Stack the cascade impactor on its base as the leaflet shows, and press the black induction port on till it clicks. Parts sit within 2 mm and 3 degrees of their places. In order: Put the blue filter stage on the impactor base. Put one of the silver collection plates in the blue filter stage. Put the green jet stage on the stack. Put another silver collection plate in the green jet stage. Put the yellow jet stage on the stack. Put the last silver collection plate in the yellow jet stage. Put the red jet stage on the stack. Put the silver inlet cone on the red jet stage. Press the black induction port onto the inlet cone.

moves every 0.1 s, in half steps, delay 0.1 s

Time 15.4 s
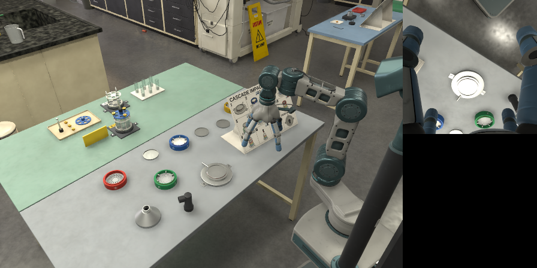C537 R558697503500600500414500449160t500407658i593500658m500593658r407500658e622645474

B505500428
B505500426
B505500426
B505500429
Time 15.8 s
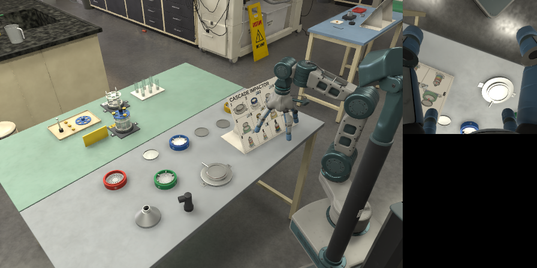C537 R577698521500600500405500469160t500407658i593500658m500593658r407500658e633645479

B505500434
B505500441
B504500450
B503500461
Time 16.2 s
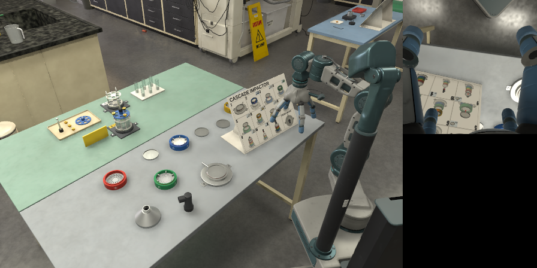C537 R597698534500600500401500489160t500407658i593500658m500593658r407500658e643645481

B502500473
B501500486
R497500500 B502500500
B507500512
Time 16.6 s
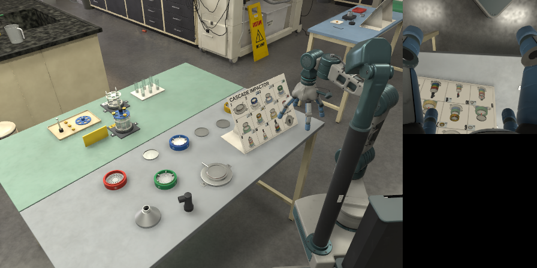C537 R604698537500600500400500496160t500407658i593500658m500593658r407500658e648645481

B515500524
R498500501 B523501535
R498500501 B530501546
B536502554
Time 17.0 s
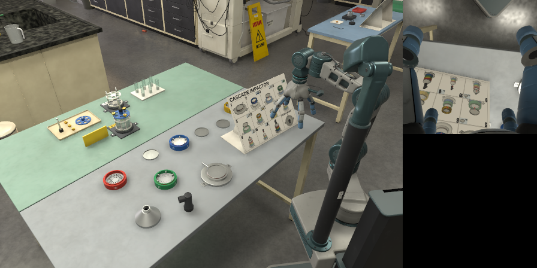C537 R594697541500600500401500487160t500407658i593500658m500593658r407500658e644645488

B541502561
R498500501 B545503567
B548503571
B550503574
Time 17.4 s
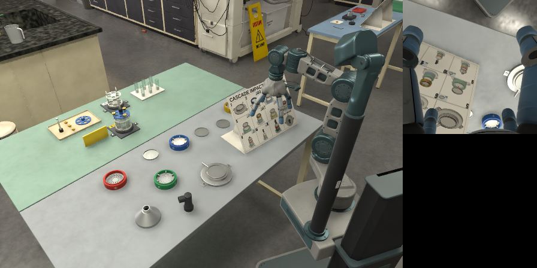C537 R570697549500600500405500468160t500407658i593500658m500593658r407500658e630645506

B551503574
B550504575
R499500498 B548503571
B544503564
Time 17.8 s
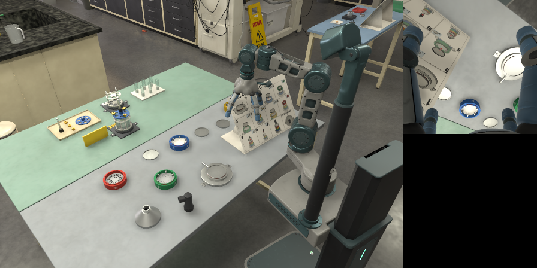C537 R540697552500600500416500447160t500407658i593500658m500593658r407500658e609645524

B539502558
B534502550
B528502540
R501500502 B520501530
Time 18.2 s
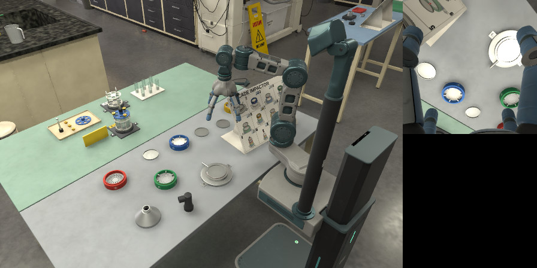C537 R518697550500600500426500433160t500407658i593500658m500593658r407500658e589645535

B512501517
R504498502 B505501507
hold
hold
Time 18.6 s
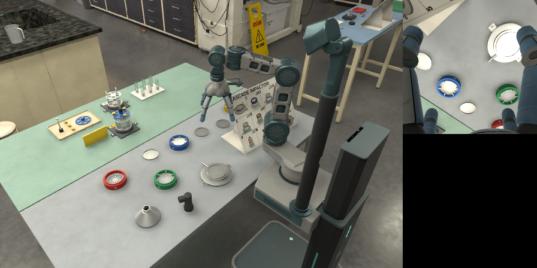C537 R512697550500600500429500430160t500407658i593500658m500593658r407500658e582645538

hold
hold
R484504509t500512500i488500500m500488500r512500500 B500500500
R467510517
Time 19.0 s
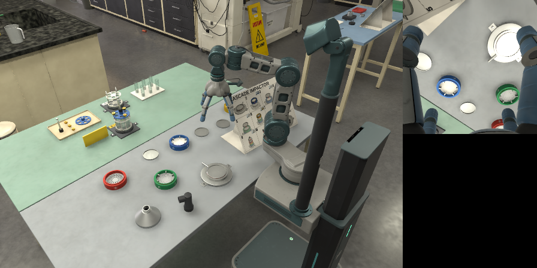C537 R512697550500600500429500430160t500407658i593500658m500593658r407500658e582645538

R450530524t500511500i489500500m500489500r511500500
R439550530t500502501i496500501m500496501r503500501
R436560533t500514502i478500503m500478503r522500503
R435562531t500505500i493500501m500493501r507500501
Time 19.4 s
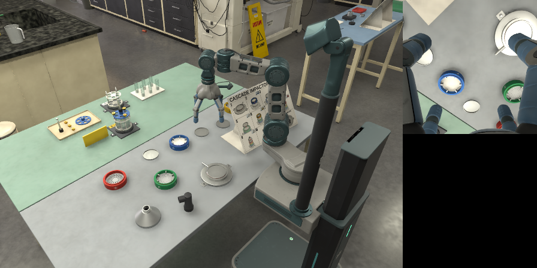C537 R501705555501600500429500430143t500419658i581500658m500581658r419500658e572646539

R436562530t500518501i474500501m500474501r527500501
R438564529t500494498i508500497m500508497r492500497
R439566530
R439566530t500490498i515500497m500515497
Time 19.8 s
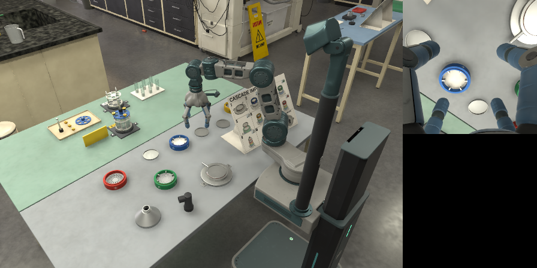C537 R487719562501600500429500430119t500429659i566500660m500566660r434500660e558649543

R439566530
R441566529
R442568528
R445570528i501500500m500501500
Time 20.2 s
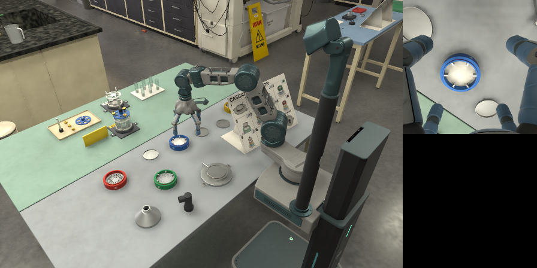C537 R474733568501600499429500430137t500422657i578500657m500578657r422500658e543655547

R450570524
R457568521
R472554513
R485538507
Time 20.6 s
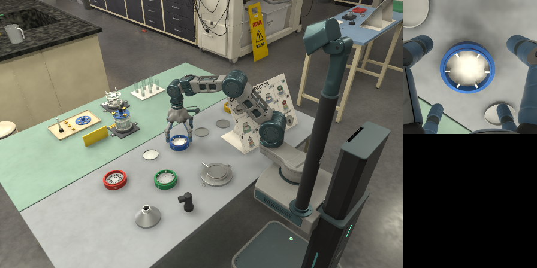C537 R464748573501600499429500430138t500422657i578500657m500578657r422500657e531664550

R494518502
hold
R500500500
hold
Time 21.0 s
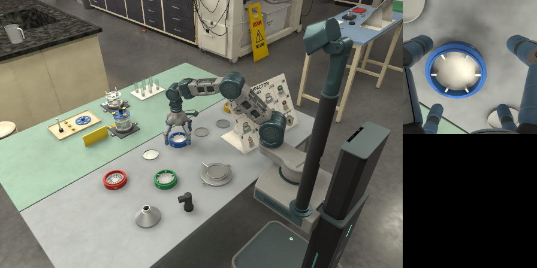C537 R463751573500600500429500430138t500422657i578500657m500578657r422500657e529667551

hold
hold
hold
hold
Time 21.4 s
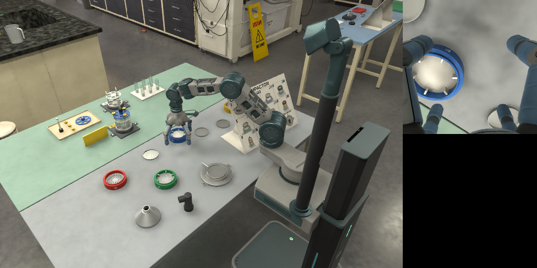C537 R463752573500600500429500430138t500422657i578500657m500578657r422500657e529667551

R497500515
R496498529
R494498536
R496500532
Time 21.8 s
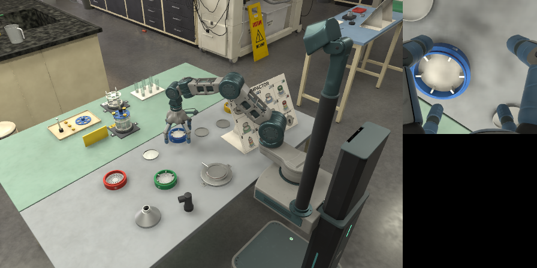C537 R462751577500600500429500430138t500422657i578500657m500578657r422500657e528668552

R497500518
R499500508
hold
hold
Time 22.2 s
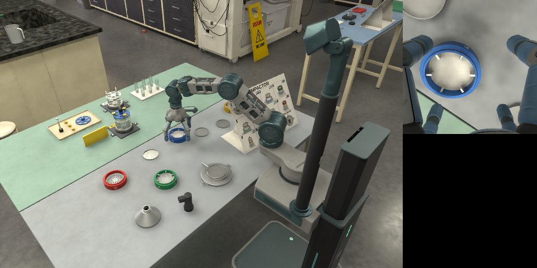C537 R462751581500600500429500430138t500422657i578500657m500578657r422500657e527670554

R497500515
R496498532
R495500541
R495500538
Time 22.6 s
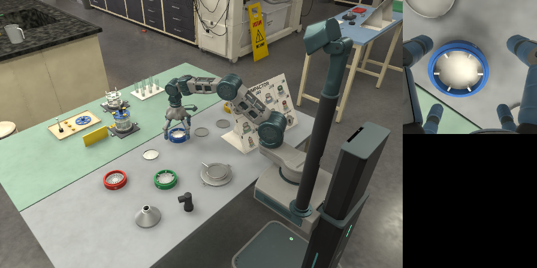C537 R461751586500600500429500430138t500422657i578500657m500578657r422500657e526671556

R497500524
hold
hold
hold
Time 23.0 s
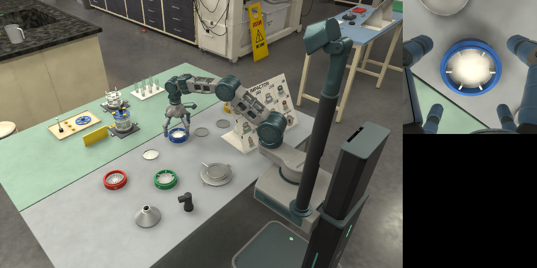C537 R461751590500600500429500430138t500422657i578500657m500578657r422500657e525674558

R502522499t500512500i488500500m500488500r512500500
R502544499
R500546500t500512500i488500500m500488500r512500500
R501532502t500512500i488500500m500488500r512500500
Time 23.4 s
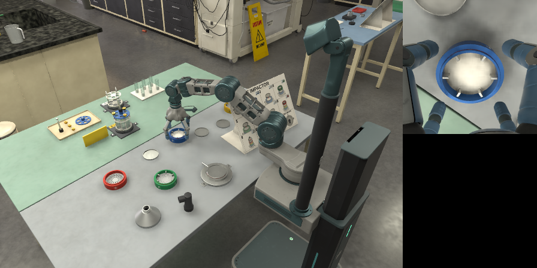C537 R461757589500600500429500430118t500432658i569500657m500569657r431500658e524675559

R503518500t500503500i495500500m500495500r505500500
R500508500t500514499i478500498m500478498r522500498
Rt500503500i495500500m500499500r504500500
Rt500513499i480500498m500480498r519500498
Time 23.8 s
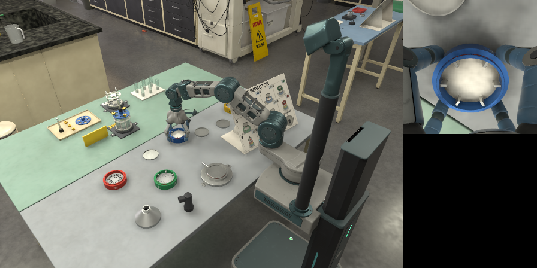C537 R461761590500600500429500430101t500440657i561500657m500561657r440500657e524677559

R500500500t500525496i462500492m500462492r537500492
Rt500532493i451500486m500451486r548500486
R500492500t500529494i455500488m500455488r544500488
R502480499t500525495i461500491m500461491r538500491
R507462489t500521496i467500493m500466493r533500493
R515450477t500518498i471500495m500470495r529500495
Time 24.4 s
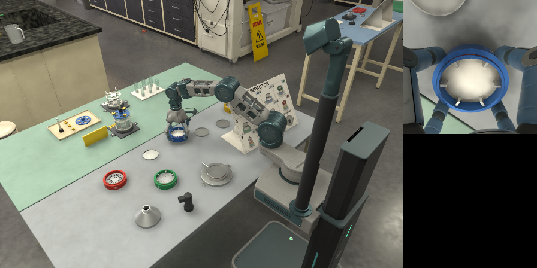C537 R461758589500600500429500430099t500442657i559500657m500560657r441500658e524676559

R521454469t500516498i474500496m500473496r526500496
R523468468t500515498i475500496m500475496r524500496
R514484480i476500496
R505494493
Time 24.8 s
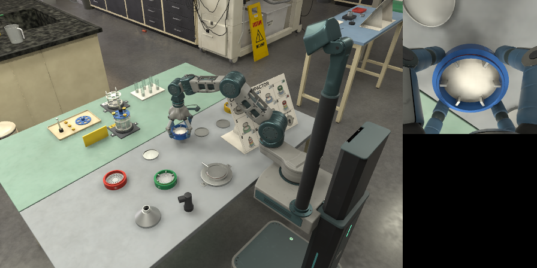C537 R465750583499600500429500430100t500441657i560500657m500560657r441500658e530667555

Ri475500496m500474496r525500496
hold
R503498497
R513492481
